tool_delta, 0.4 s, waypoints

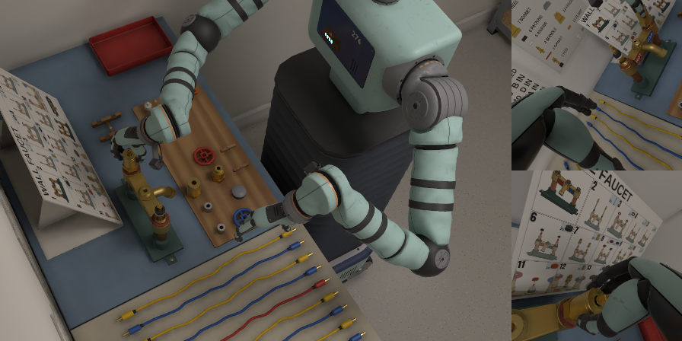R -164 1280 783, 1 100 0, -95 1 33, 27, tips 11 20 104, 21 59 105, 3 60 105. L 129 1213 581, 0 100 0, 98 0 17, 81, tips 13 10 103, 18 -89 104, 3 -90 105. Base. Camera 1458, 8 86 51, 100 -9 0

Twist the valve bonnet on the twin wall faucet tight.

R499501500500500488508t501496500i500504500m500502500 L501500499500500500500 B500500500
